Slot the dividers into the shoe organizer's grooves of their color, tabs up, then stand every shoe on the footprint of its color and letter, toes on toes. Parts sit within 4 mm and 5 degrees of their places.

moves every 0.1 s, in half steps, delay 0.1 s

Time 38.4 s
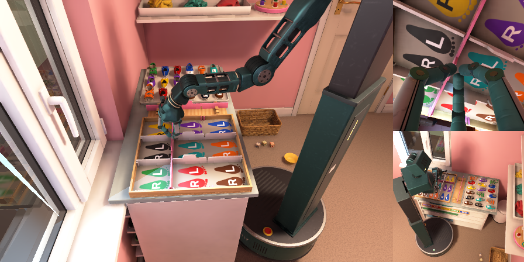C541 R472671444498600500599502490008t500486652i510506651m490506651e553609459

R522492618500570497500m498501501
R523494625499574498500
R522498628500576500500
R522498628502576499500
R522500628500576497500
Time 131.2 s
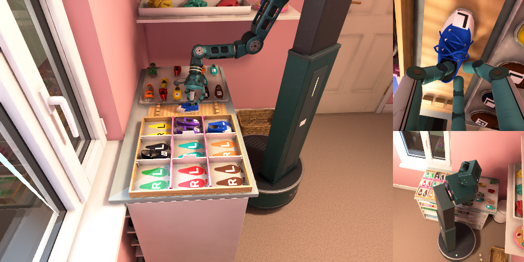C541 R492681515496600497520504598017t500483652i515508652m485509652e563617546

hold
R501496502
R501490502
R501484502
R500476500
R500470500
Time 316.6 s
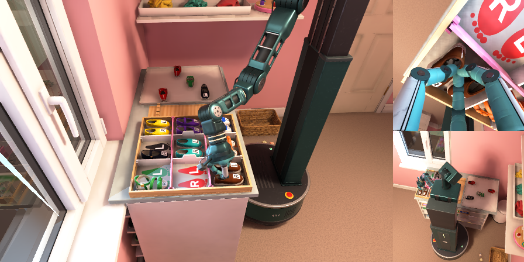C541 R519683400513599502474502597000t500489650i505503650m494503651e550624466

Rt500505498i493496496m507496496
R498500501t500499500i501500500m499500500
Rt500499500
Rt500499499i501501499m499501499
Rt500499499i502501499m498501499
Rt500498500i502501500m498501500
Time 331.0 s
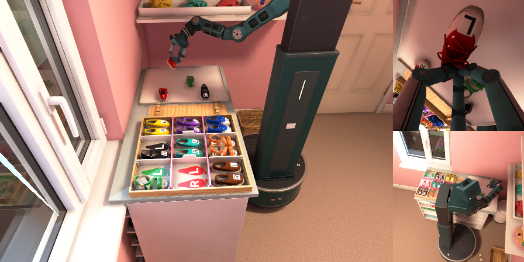C541 R465664599474592469591534525000t500490651i506504651m495503651e554618590

R475492458532428528500
R478492456536428527500
R481490456540430526500
R482490455543432526500
R484492450545432522500
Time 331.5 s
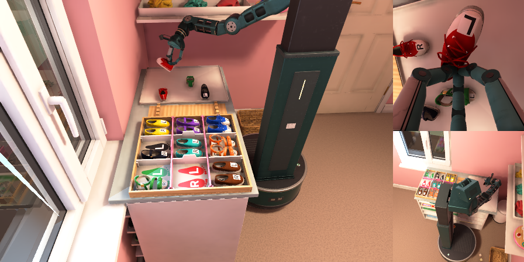C541 R459662588469593479546534582000t500490651i506504651m495503651e545608588

R486492449547434518500
R487490448551434514500
R491492447553436510500
R493492446553436507500
R497492444554438504500
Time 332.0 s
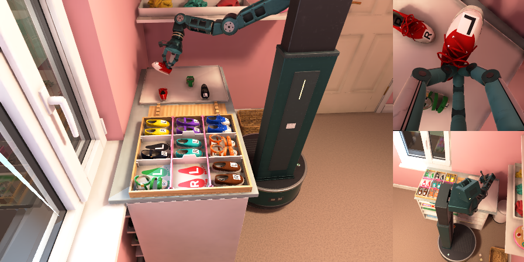C541 R455660576462592499486495599000t500490651i506503651m495503651e539605577

R500492445555438500500
R505494444555438500500
R507492444555436500500
R514496446555438500500
R517494446555438500500
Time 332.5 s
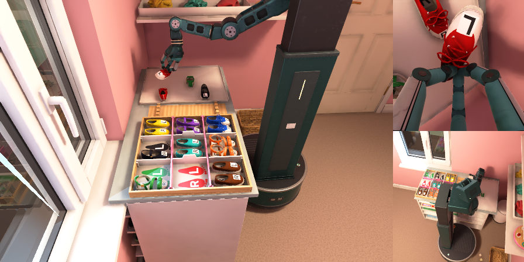C541 R455659562454586520438452562000t500490651i506503651m495503651e537606560

R518496448557438502500
R521496448555436503500
R525498450555436500500
R529496451554436496500
R529496454552436490500
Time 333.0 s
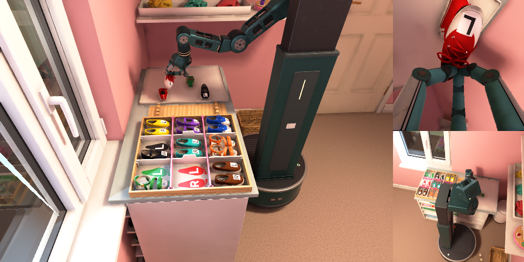C541 R460657548438573528423437491000t500490651i506503651m495503651e546616544

R529502457548436483500
R529506460545436472500
R527512464540438463500
R527516467536438456500
R524522469531440453500
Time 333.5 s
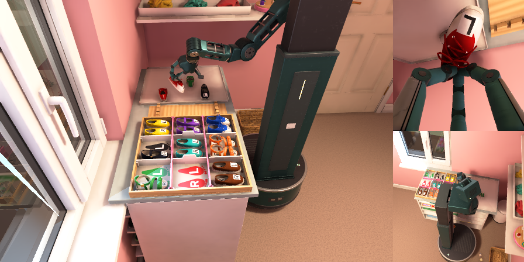C541 R468658537437575521438468428000t500490651i506504651m495503651e554621536

R524526472527442451500
R520526475521448453500
R519524479514456461500
R514520486508468472500
R509514492504480483500
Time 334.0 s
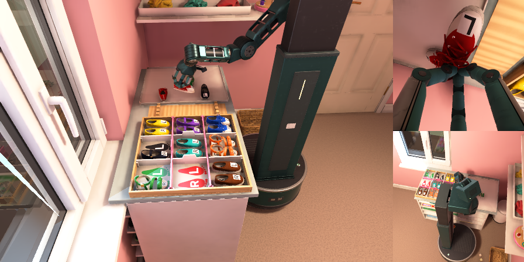C541 R474665530462592514476505403000t500490651i506504651m495503651e551617532

hold
hold
R500500500500500500500
hold
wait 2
B496500500
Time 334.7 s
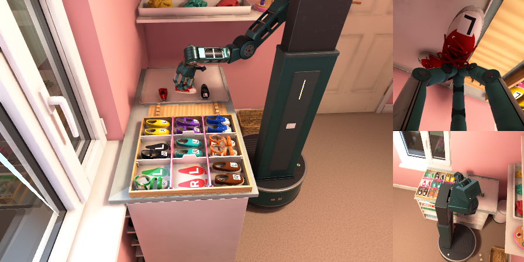C541 R475667529468594513485508401000t500490651i506504651m495503651e551617532

B489500499
B480500498
B471500498
B463500497
B456500496
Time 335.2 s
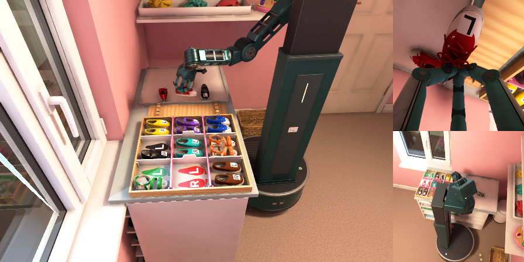C541 R476667520468594512485508401000t500490651i506504651m495503651e552617525

B450500496
B444500496
B438500495
B434501495
B431501495
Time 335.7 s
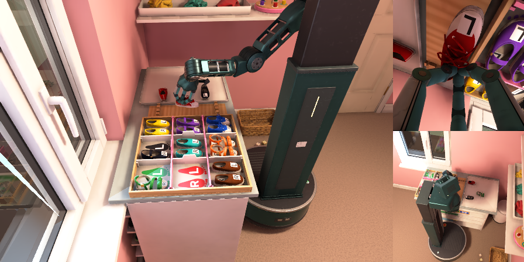C541 R478667494468594513483508402000t500490651i506504651m495503651e554617499

B428500496
B426500497
B425500495
B426501494
B427501495
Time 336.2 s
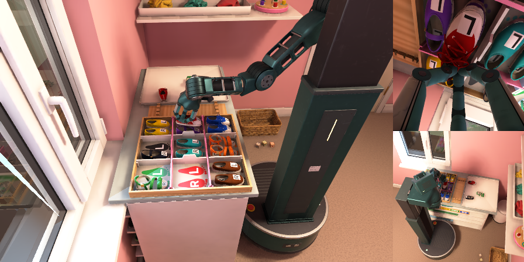C541 R481667458469594514482508402000t500490651i506504651m495503651e556617462

B430500496
B433500498
B437500496
B442500496
B448500496
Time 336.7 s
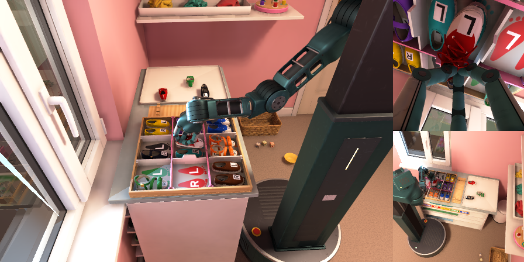C541 R483667425469594514480508402000t500490651i506504651m495503651e558617427

B454500497
B461500497
B469500498
B478500498
B486500499
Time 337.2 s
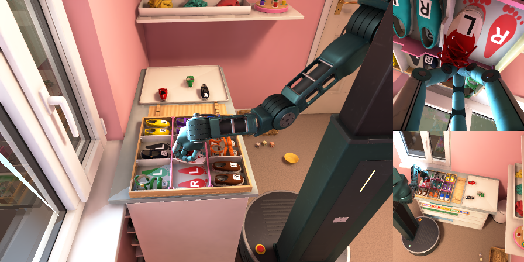C541 R483667405469594515479508403000t500490651i506504651m495503651e559617405

hold
hold
hold
R495512507 B499500500
R491524511500498497500
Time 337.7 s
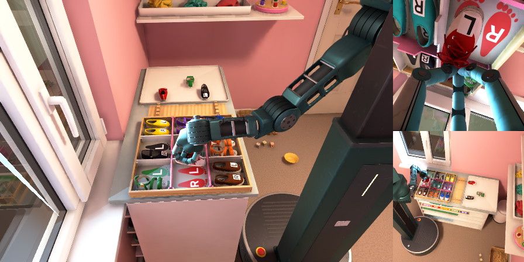C541 R483667404469594514479508403000t500490651i506504651m495503651e559617402

R494526508
R497524503
R501530502
R501536502
R500536500
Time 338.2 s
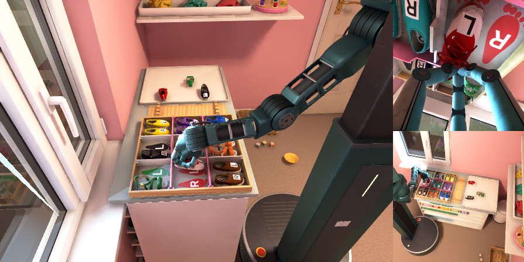C541 R482675405470594514480508402000t500490651i506504651m495503651e558615402

R499530498
R500522500
R500514500
R500508500
Rt500521487i474485478m525486479
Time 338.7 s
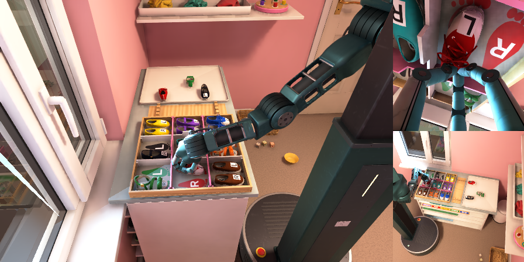C541 R482681405470594514480509402000t500490651i506503651m495503651e557614402

Rt500508496i490494494m509495494
Rt500499500i501500500m499500500
Rt500499500
Rt500499500i501501500m499501500
Rt500499499i502501499m498501499
Rt500496500i505503500m494503500
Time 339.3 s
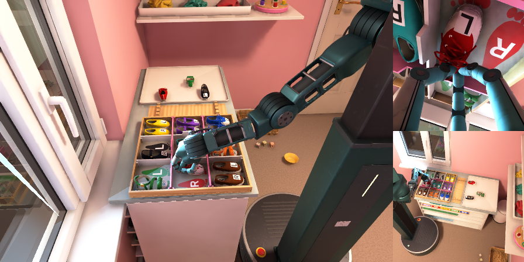C541 R482681405470594514480509402004t500487652i508505652m493504651e556613402

Rt500494500i507504500m492505501
hold
Rt500499500
Rt500502501
R500500497
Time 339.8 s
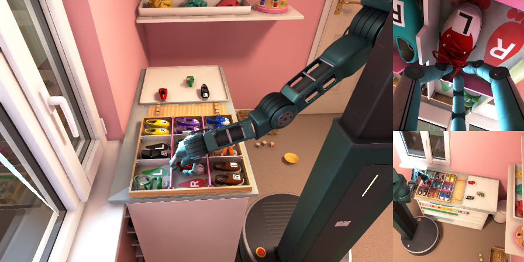C541 R482681405470594514480509402018t500481652i515509652m485509652e556613402

Rt500501500
hold
R500498500
hold
hold
